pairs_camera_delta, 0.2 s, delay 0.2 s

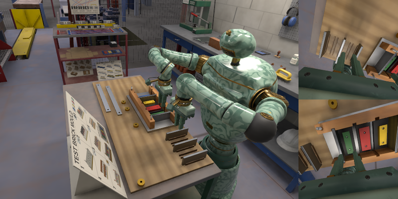R 70 18 1042, -5 83 55, -39 -52 76, 28. L 133 114 849, -5 84 54, -53 -48 70, 19. Base. Camera 1564, 5 -84 -54

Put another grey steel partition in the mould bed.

R: position x=+46 y=+52 z=-70 rotation rx=-0.7 ry=-0.1 rz=+0.1 | L: position x=+32 y=+49 z=-79 rotation rx=+0.0 ry=-3.5 rz=-2.5 | base forward=+0 left=+0 turn_left=+0.0
